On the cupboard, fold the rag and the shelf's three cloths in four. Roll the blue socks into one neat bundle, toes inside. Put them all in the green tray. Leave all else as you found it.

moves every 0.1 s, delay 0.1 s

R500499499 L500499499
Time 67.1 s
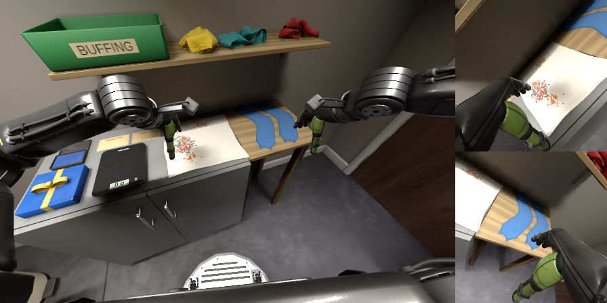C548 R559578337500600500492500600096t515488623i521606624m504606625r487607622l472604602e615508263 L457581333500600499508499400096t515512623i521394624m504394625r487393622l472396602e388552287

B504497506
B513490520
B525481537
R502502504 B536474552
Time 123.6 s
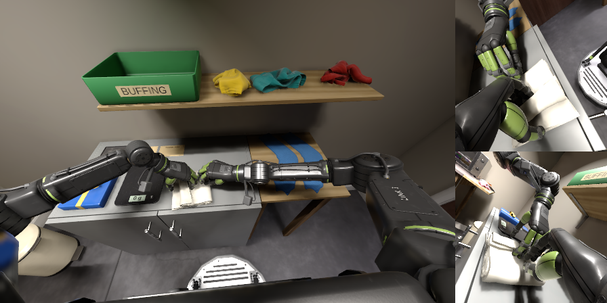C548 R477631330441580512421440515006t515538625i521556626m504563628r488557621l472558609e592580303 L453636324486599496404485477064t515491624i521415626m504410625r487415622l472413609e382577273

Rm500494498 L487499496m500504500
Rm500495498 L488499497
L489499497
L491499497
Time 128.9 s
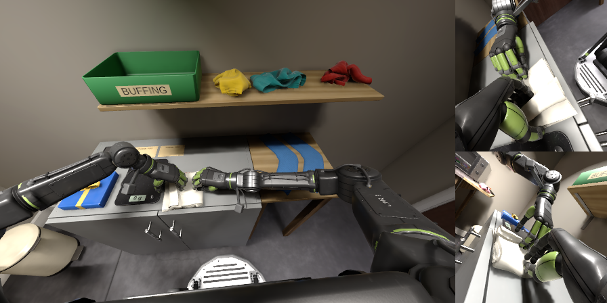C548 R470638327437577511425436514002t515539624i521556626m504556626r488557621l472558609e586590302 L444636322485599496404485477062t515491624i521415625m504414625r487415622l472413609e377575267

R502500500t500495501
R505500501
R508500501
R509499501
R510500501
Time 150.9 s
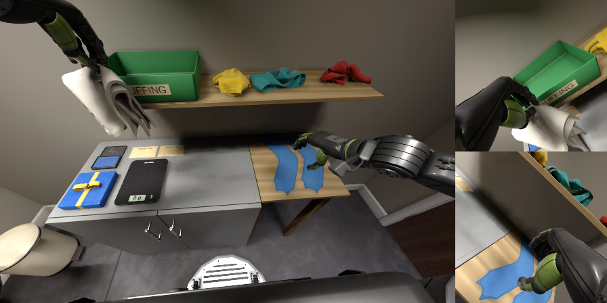C548 R562595331491597524467474591059t514510624i521584626m504584625r487585622l472586609e632552246 L431530336498598522505522403000t512453621i524442625m504437626r487445622l473443610e380535275

L498497516503498500500r500501500
L497498517
L497499518502499500500
L498498518i497519492
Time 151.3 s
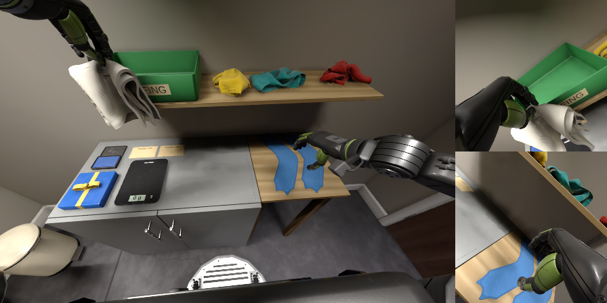C548 R562595331491597524467474591059t514510624i521584626m504584625r487585622l472586609e632552246 L430529345498597524507524403000t512453621i523441626m504437626r487445622l473444609e382535278

L498498518
L498499518501499500500e504498505
L497501519l500501500
L497501520
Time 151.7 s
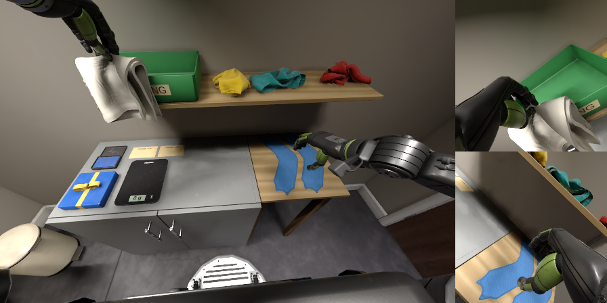C548 R562595331491597524467474591059t514510624i521584626m504584625r487585622l472586609e632552246 L429530353497597525508525404000t511453621i523441626m504437626r487445622l473444609e384535281

L498505522
L498506523
L498508523m500513495
L497509522
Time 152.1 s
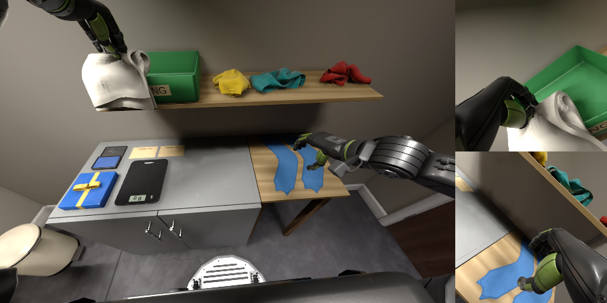C548 R562595331491597524467474591059t514510624i521584626m504584625r487585622l472586609e632552246 L429533364497597525508525404000t511453621i523441626m504437626r487445622l473445609e387536285

L498508519r500501500
L498507516t508475486
L498505511
L499503507
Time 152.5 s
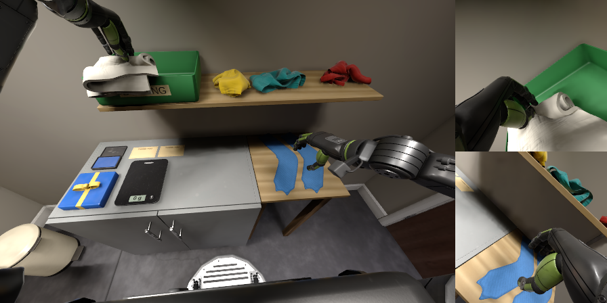C548 R562595331491597524467474591059t514510624i521584626m504584625r487585622l472586609e632552246 L428537372497597525509525404000t511453621i523442626m503437626r487446622l473445609e390538288

L499501503501500500500
hold
hold
hold
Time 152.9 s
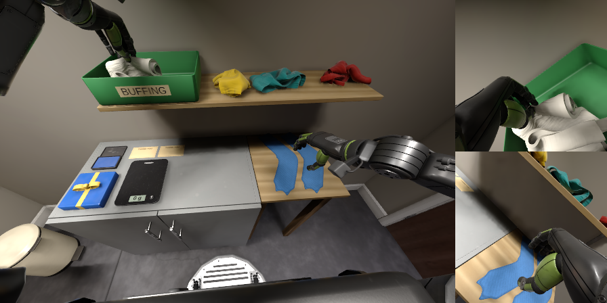C548 R562595331491597524467474591059t514510624i521584626m504584625r487585622l472586609e632552246 L428537374497597526508526404000t511453621i523442626m503437626r487446622l473445609e391539289

hold
hold
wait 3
L499499500
L499501502
